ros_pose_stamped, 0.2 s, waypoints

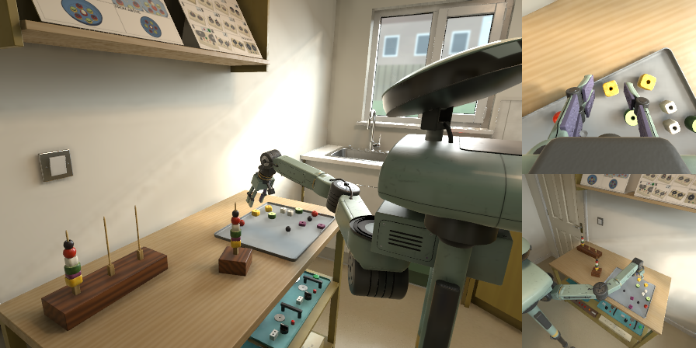R 844 -478 81, 43 -21 -88, -44 -90 0, 50. Base. Camera 131 656 574, 50 -82 -27, -85 -52 1
pose: {position: {x: 0.8437, y: -0.4780, z: 0.0809}, orientation: {x: 0.944, y: -0.219, z: 0.239, w: 0.055}}
gripper: {position: 0.0496}
base: {forward: 0.0000, left: 0.0000, turn_left: 0.000}

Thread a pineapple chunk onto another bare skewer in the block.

pose: {position: {x: 0.8439, y: -0.4834, z: 0.0809}, orientation: {x: 0.942, y: -0.215, z: 0.252, w: 0.056}}
